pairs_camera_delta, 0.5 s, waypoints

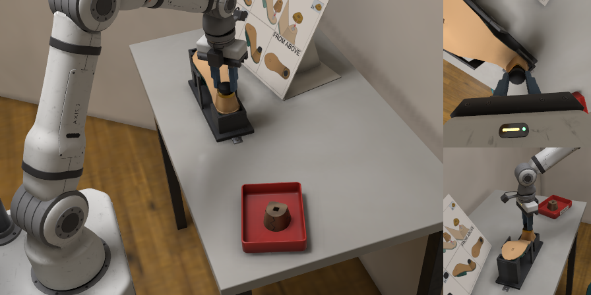R 9 -154 1459, 9 76 65, 89 24 -40, 34. Camera 957, -9 -76 -65

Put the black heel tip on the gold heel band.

position x=+0 y=+1 z=+1 rotation rx=+0.1 ry=+0.5 rz=+0.4 grip=+11
